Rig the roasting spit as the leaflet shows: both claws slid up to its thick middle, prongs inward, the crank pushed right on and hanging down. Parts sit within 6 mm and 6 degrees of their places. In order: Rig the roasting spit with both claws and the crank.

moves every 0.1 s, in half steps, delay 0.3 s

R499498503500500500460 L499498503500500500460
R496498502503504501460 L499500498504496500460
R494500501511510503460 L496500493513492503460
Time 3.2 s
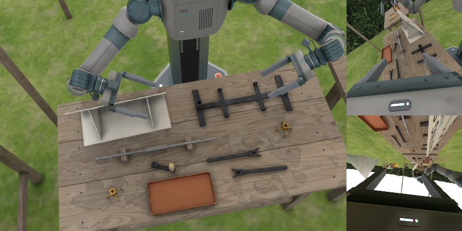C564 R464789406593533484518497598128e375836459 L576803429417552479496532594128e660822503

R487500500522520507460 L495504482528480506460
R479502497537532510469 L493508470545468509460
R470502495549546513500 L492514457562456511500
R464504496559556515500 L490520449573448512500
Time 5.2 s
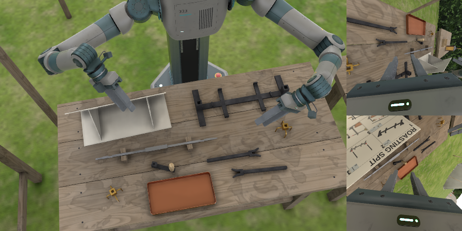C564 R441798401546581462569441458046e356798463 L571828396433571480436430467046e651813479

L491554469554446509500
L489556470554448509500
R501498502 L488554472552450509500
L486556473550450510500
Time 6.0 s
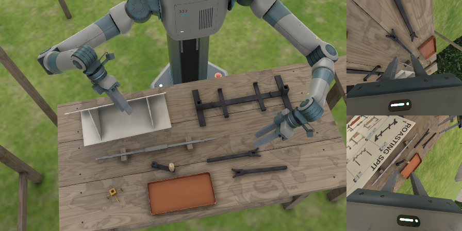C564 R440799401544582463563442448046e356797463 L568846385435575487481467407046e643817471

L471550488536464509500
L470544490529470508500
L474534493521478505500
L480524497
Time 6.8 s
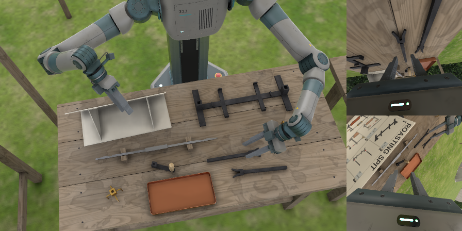C564 R440799401544582463563442448046e356797463 L560860380433573489516500401046e636822466

hold
hold
R502498504
R503496505 L502496504
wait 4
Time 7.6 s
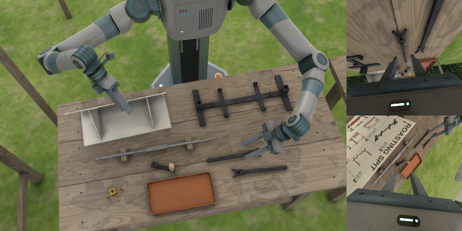C564 R440799401544582463563442448046e356797463 L559861381433573489516500401046e636823466

L494506501
L485516501
L468534498
L455548496
L451552496
L453550497
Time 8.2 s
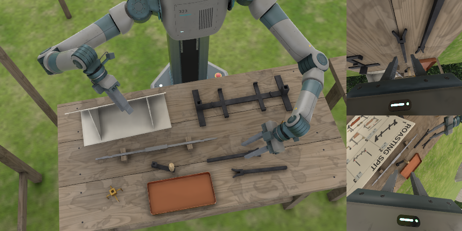C564 R440799401544582463563442448046e356797463 L558862380433573489516500401046e635824466

L465536498
L477522498
hold
hold
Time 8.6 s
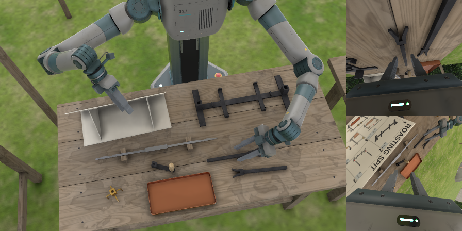C564 R440799401544582463563442448046e356797463 L550870379433573489516500401046e630828464

L501500502
L502500504500500500460
L502500504500500500460
L502498504500500500462
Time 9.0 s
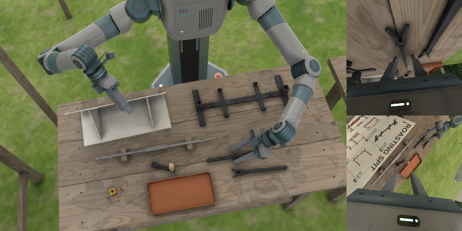C564 R440799401544582463563442448046e356797463 L548872379433573489516500401046e629829464

hold
L501498502
hold
hold
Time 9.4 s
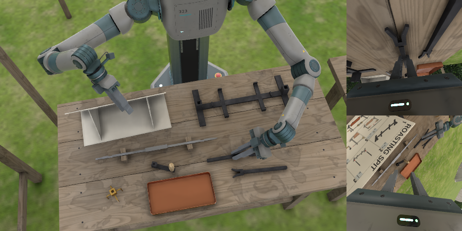C564 R440799401544582463563442448046e356797463 L548872379433573489516500401013e629829464

hold
R502490504e505498493 L501490502e493500499
R502478504e505486493 L501478502e493486499
R502460504e504468494 L501460502e495468498
R502444504e505454493 L501442502e498450496
R500434504e506446490 L502428504e500442496
R502434504e506448490 L502430504e498442496
R501438502e504446491 L503432501e498442496
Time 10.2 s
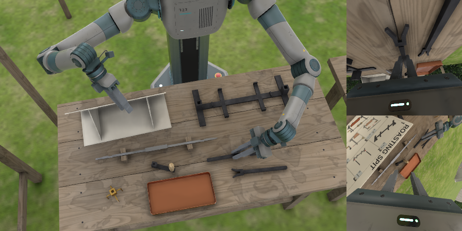C564 R440794401544582463563442448046e356793463 L548868379433574489516500401013e629825464

R501444502e504450494 L501442502e496446497
R501446502e503450496 L501444502e496448497
R502446504e503450496 L502444504e497448499
R502446504e503450496 L502444504e497448499
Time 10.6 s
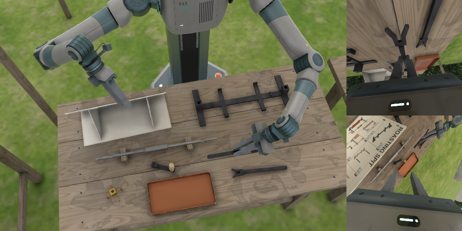C564 R440784401544582463563442448046e357784462 L548857379433574489516500401013e629816464

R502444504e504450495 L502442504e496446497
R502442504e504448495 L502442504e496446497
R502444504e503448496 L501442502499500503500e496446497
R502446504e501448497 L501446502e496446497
